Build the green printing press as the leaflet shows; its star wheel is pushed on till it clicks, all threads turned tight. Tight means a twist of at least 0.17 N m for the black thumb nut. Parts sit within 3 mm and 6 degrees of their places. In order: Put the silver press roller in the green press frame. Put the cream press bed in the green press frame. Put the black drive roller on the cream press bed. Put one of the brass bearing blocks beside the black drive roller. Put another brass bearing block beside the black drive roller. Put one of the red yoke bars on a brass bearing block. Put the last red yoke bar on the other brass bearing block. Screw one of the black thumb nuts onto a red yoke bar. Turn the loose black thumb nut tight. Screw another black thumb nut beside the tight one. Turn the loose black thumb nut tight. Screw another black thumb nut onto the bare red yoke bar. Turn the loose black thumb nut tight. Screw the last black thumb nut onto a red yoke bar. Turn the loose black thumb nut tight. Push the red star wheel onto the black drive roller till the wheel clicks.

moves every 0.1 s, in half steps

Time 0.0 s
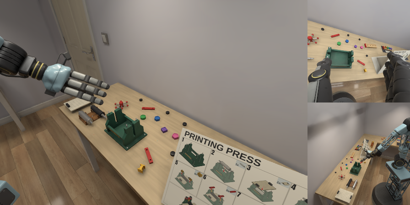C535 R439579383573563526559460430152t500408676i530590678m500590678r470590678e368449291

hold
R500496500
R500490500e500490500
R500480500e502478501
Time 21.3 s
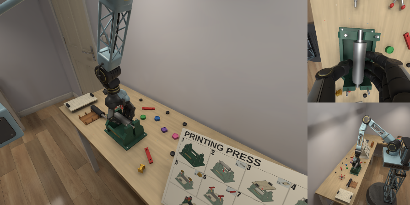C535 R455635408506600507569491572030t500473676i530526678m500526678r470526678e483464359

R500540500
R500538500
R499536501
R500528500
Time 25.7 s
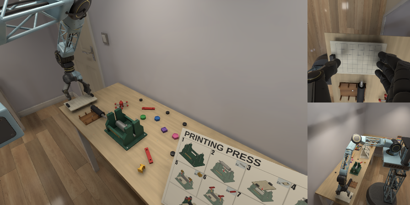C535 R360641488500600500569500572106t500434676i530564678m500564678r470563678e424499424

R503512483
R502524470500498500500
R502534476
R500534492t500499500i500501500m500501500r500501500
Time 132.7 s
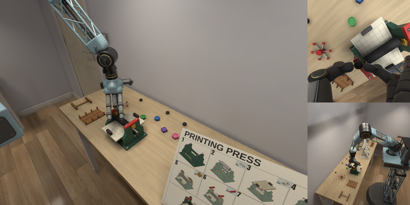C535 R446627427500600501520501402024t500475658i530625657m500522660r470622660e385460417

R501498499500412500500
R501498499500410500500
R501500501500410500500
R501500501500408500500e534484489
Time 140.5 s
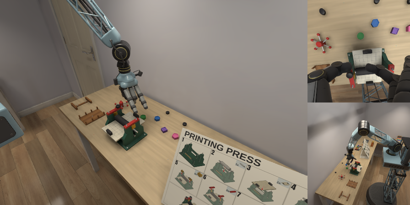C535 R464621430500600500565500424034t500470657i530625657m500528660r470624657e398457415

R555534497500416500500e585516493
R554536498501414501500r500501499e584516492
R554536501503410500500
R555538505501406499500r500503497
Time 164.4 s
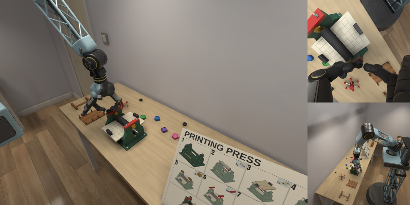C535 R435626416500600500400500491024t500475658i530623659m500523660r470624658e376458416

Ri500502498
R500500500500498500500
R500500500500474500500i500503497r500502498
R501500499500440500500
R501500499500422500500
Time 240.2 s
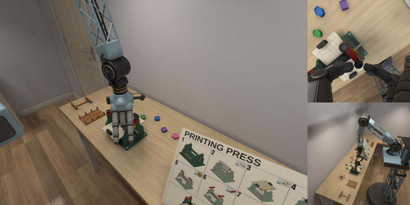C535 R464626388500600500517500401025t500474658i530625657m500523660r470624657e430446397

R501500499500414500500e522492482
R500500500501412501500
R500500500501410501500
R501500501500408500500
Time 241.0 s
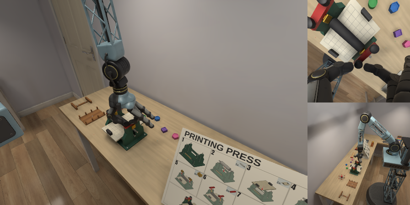C535 R465626389500600500600500504025t500474658i530625657m500523660r470624657e444443385

R500500500500390500500
R497500503500388500500
R500500500500388500500
R500500500500390500500
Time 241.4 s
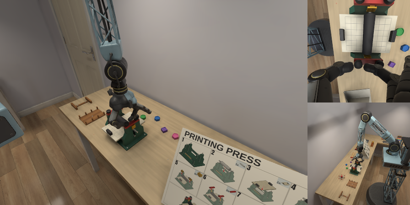C535 R464626389500600500563500577025t500474658i530625657m500523660r470624657e449442381

R499500501500390500500
R497500500500390503500
R499500499499390501500
R499500499500390500500
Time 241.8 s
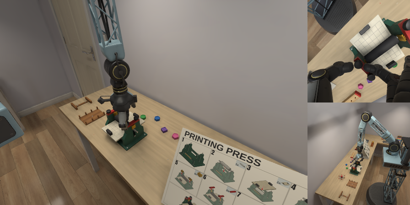C535 R464626389500600500486500599025t500474658i530625657m500523660r470624657e451442379

R497500500500390500500
R499500499500390500500
R500500500500390500500
R500500500501390501500
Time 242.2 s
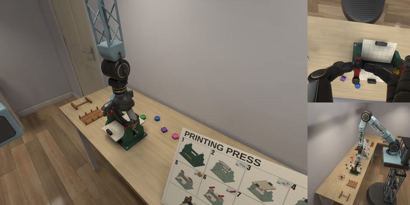C535 R464626389500600500417500556025t500474658i530625657m500523660r470624657e453442377

R499500499500390500500t500503500m500497500
R500500497500388500500t500505500m500495500
R500498500500406500500m500495500
R501498499500450500500t500500499m500495500
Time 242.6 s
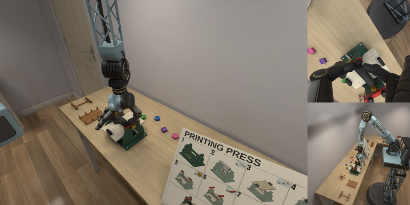C535 R464626389500600500401500486017t500478659i530625657m500518660r470624657e455442375

R500500500500486500500t500500498m500499499
Rt500502498i500496503m500497498r500497503
Rt500505497i500493506m500493495r500493506
Rt500507497i500493506m500491495r500493506
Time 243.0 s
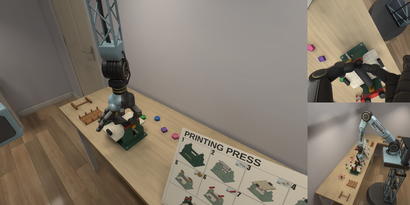C535 R464626389500600500401500484016t500477658i530620661m500517660r470620661e455442375

R500500500500504500500i500492506r500492506
R500500500500540500500t500508497i500492506m500489495r500492506
R500500500500588500500i500492506r500492506
R500500500500614500500i500492505r500492505
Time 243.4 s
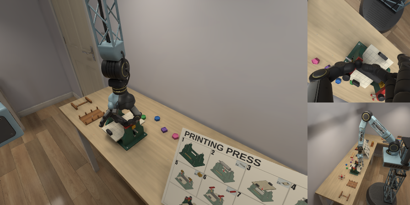C535 R464626389500600500404500526016t500478658i530611668m500517660r470611667e454442376

R500500500500618500500i500492505r500492505
R500500500500618500500i500492505r500492505
R500500500500618500500i500492505r500492505
R500500500500618500500i500493504r500492504
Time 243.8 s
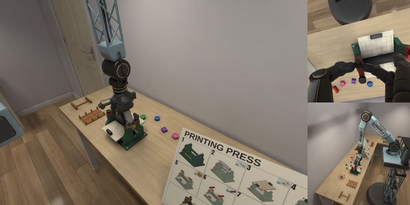C535 R464626389500600500459500591016t500478658i530601674m500517660r470602673e452442377

R501502499500618500500e487502512
R501502499500620500500
R501500499500632500500i500498500r500497501
R501502499500640500500
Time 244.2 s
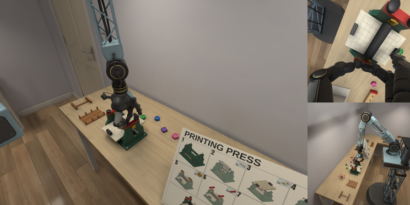C535 R464626389500600500545500589016t500478658i530597675m500517660r470596676e450442380

R500502497500626500500i500498501m500488494
R500500497500618500500i500498501
R500502497500618500500
R499502499499618499500
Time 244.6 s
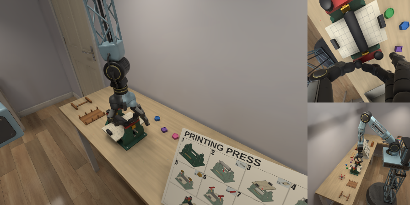C535 R465626389499600500598501521016t500478658i530595676m500517660r470595676e447442382

R499500499499618499500
R499500499500612500500
R499502499500602500500
R499502499500596500500
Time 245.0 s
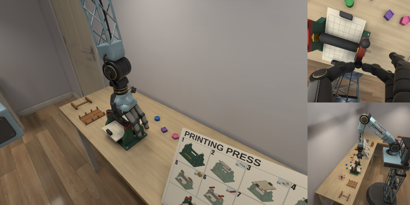C535 R464626388499600500582501443016t500478658i530595676m500517660r470595676e440444389

R499502499499592499500e458512537
R499500499499588499500
R499500499499586499500
R499502499500584500500
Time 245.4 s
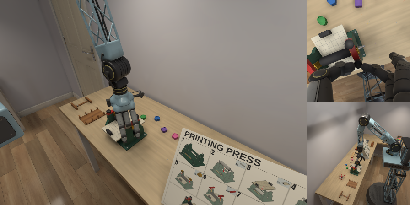C535 R464626388500600500530500405016t500478658i530595676m500517660r470595676e433446395

R500502500500584500500
R500502500500584500500e477510522
R500502500499584499500
R500502500499584499500
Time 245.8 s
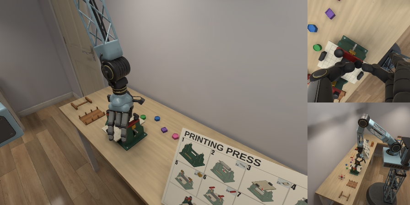C535 R464626388500600500468500405016t500478658i530595676m500517660r470595676e428447399

R500500500500582500500
R500502500500582500500e484508512
R500502500500582500500
R500500500500582500500
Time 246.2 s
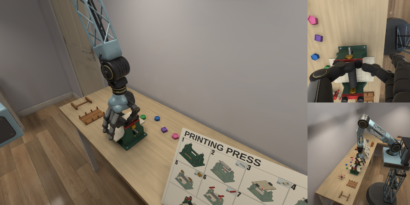C535 R464626389500600500419500441016t500478658i530595676m500517660r470595676e425448401

R500502500499582501500e487508512
R500502500499580501500
R500502500500580500500
R500502500500582500500
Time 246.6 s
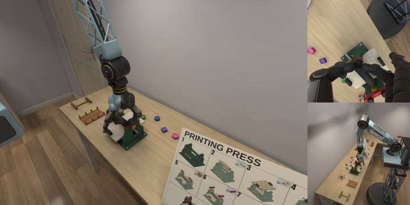C535 R464626389500600500400500498016t500478658i530595676m500517660r470595676e423449403

R500500500500570500500t500504498m500493497e487506510
R500500500500542500500t500501500m500499500
R500502500500518500500t500499500m500501500
Rt500499500
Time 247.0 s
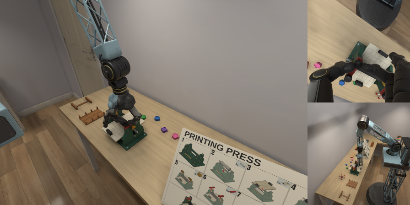C535 R464626389500600500403500526016t500478658i530595676m500518660r470595676e421450404

R500500500t500498500m500502500
R500498500500500500500t500497500i500507497m500504500r500507497
Ri500517491m500504500r500518490
R500500500i500522486r500520488
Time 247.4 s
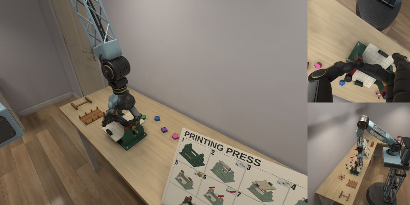C535 R464626389500600500404500526022t500476658i530602673m500521660r470602673e422450404

Ri500519487r500518488
Ri500513490r500513490
Ri500508493r500509493
R501500501i500505496
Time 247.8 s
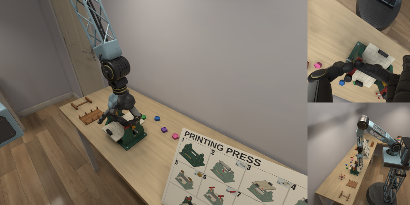C535 R464626389500600500403500526024t500475658i530622659m500522660r470623659e421450404

Rr500503498
Rt500501500r500501499
hold
R499500499500496500500
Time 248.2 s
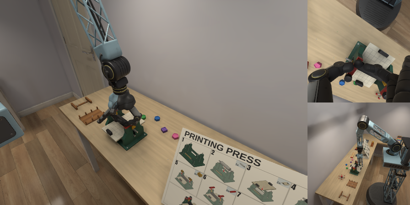C535 R464626389500600500403500526023t500475658i530625657m500522660r470622660e421450404

R499500499500470500500r500503497
R500500500500438500500
R500500500500422500500
R500500500500418500500e509496495
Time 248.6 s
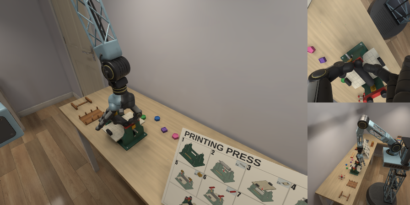C535 R464626389500600500402500481023t500476658i530625657m500522660r470622660e423450403

R500500497500418500500
R500500497500418500500
R501500499500418500500
R501500499500418500500r500504496e509496492
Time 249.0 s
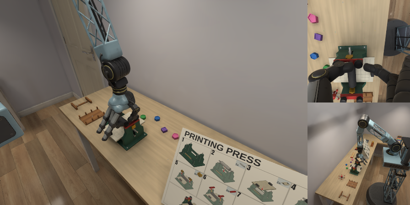C535 R464626389500600500431500428023t500476658i530625657m500522660r470622660e426448401

R500500500500418500500
R500500500500418500500
R501498499500416500500r500503497
R501498499501416501500e516494488
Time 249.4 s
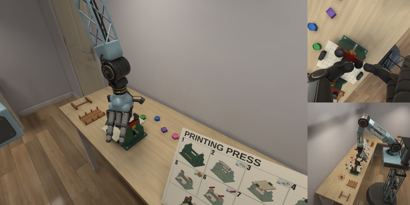C535 R464626389500600500486500401023t500476658i530625657m500522660r470621660e429447399

R500500500501416501500
R500500500500416500500
R503500500500416500500r500503497
R500500500500414500500
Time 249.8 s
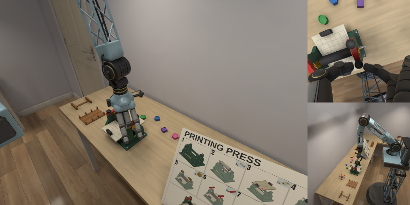C535 R464626389500600500547500412023t500476658i530625657m500522660r470620661e432446396

R501500499500412500500
R500500500500408500500r500503497
R501500501500404500500
R501500501499398501500r500503497
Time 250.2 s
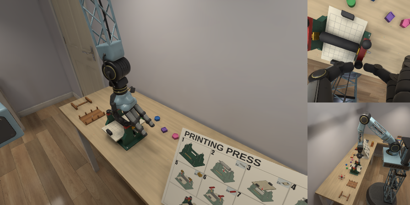C535 R464626389500600500593500463023t500476658i530625657m500522660r470619662e440444389

R500500500500390503500r500503497
R499500501501384501500r500503497
R500498500501382501500r500503497
R500498500500382500500r500503497
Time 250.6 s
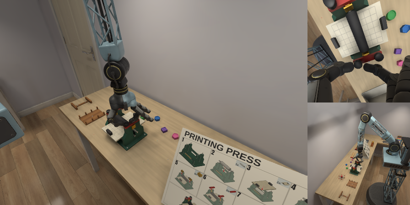C535 R465626389500600500593500537023t500476658i530625657m500522660r470617664e447443383

R497500503500384500500
R497500500500384500500r500505496
R501500499500382500500r500506495
R497500500500382503500
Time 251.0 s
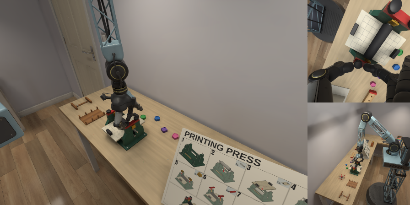C535 R464626389500600500519500598023t500476658i530625657m500522660r470618663e450442380

R497500500499384501500r500505496
R499500499500384500500r500505496
R499500499500382500500r500505496
R499500499500382500500r500503497
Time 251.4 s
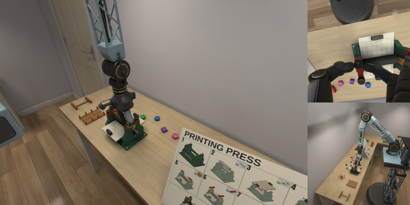C535 R464626389500600500436500577023t500476658i530625657m500522660r470623659e452442378

R500500500500382500500
R500500500501384501500t500504500m500496500
R500500497501384501500t500505500m500494500r500501499
R500500497500410500500
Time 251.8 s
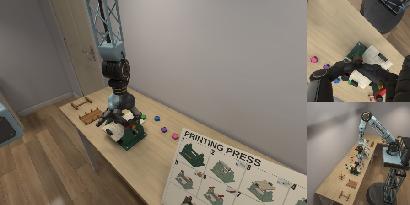C535 R464626389500600500400500502017t500478659i530625657m500518661r470624657e455442375

R500500500500456500500t500500499m500499499
Rt500501498i500499501m500498498r500498502
Rt500504497i500495504m500494496r500493506
R499498501500502500500t500507496i500491507m500490494
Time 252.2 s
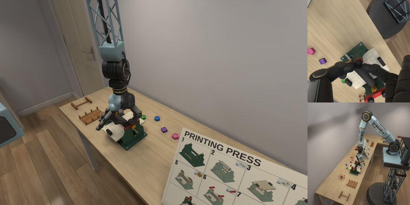C535 R464626389500600500400500491016t500478658i530621660m500517660r470621660e455442375

R499498501500528500500i500492507m500490495r500492506
R499500501500574500500t500508496i500492506m500489494r500492506
R499500501499608499500i500492506m500489495r500492506
R499500501499618499500i500492505r500492505
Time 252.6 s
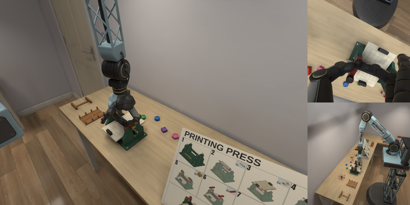C535 R464626389500600500411500546016t500478658i530611668m500517660r470611667e454442376

R500500500500620500500i500492505r500492505
R500500500500620500500i500492505r500492505
R500500500500620500500i500492504r500492505
R500500500500620500500i500494503r500493504e488500514
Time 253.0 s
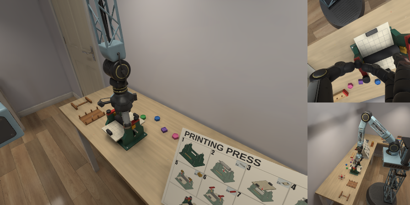C535 R464626389500600500478500598016t500478659i530601673m500517660r470602673e452442378

R500500500500620500500
R500500500500634500500i500495502
R500500500500644500500
R499500499500632500500i500495502r500498501
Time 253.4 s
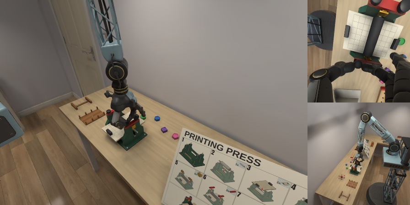C535 R465626389499600500564500577016t500478659i530596675m500517660r470599675e450443381

R497500500499622499500
R497500500499620499500
R497500500500618500500
R499500499500618500500
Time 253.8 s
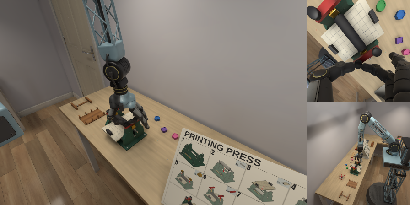C535 R465626389499600500600501500016t500478659i530594676m500517660r470597676e446443384

R499500499500614500500
R497500500499604499500
R499500501500596500500e453512540
R499500501500592500500
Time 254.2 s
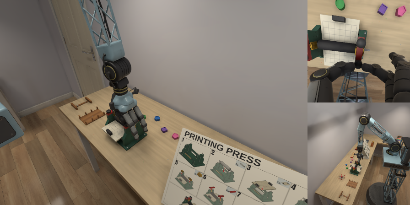C535 R464626389499600500571501430016t500479658i530594676m500517660r470597676e437445392

R499500501499590499500
R499500501499586499500
R499500501500584500500
R499500501500584500500
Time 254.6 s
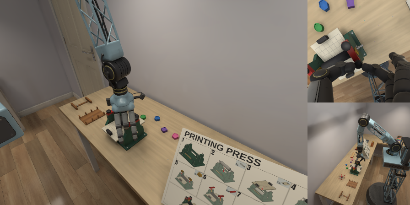C535 R464626389500600500514500401016t500479658i530594676m500518660r470597676e431447397

R499500501500584500500
R499500501500584500500
R499500501500584500500e480508517
R499500501500584500500
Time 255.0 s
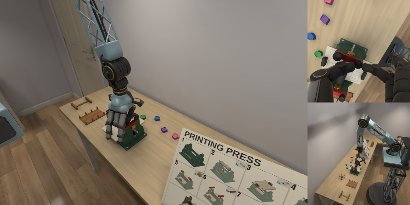C535 R464626389500600500460500408016t500479658i530594676m500518660r470597676e427448400

R499500501500582500500
R499500501500582500500
R499500501500582500500e483506514
R500500503500580500500
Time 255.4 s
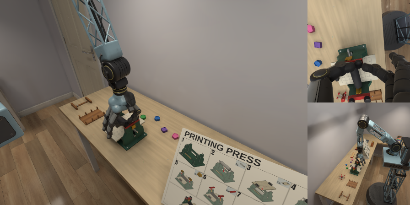C535 R464626389500600500414500449015t500479658i530594676m500518660r470597676e425449402

R500500503499580499500
R500500503500582500500
R500500503500582500500e486506508
R500500503500576500500t500506497m500491496r500499500
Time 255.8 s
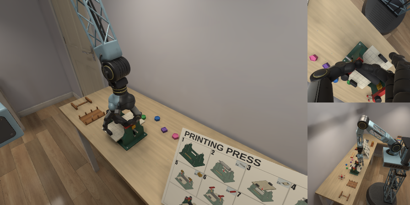C535 R464626389500600500401500514015t500479658i530594676m500517660r470597676e422450404

R499500501500552500500t500502499m500497499
R499500501500528500500t500499500m500501500r500501500
Rr500501500
Rt500499500m500502500
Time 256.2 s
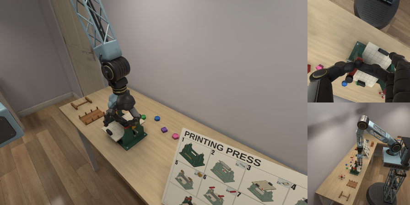C535 R464626389500600500406500533017t500478659i530594676m500518660r470598676e421451404

R500500500t500498500m500502500
Rt500497500m500504500
Ri500507497m500504500r500506497
Ri500518490r500515491
Ri500520489r500519487
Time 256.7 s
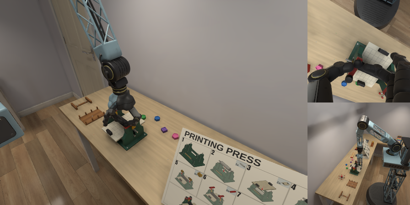C535 R464626389500600500405500532024t500475658i530601673m500522660r470603673e421451404

R501498499i500518488r500517488
Rt500500499i500514490r500513490
Ri500509492r500509493
Ri500506495
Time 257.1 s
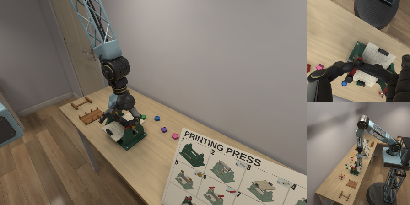C535 R464626389500600500405500532024t500475658i530621660m500523660r470622659e421450404

hold
R499500499500482500500
R500500497500450500500
R501500499500426500500e506498497
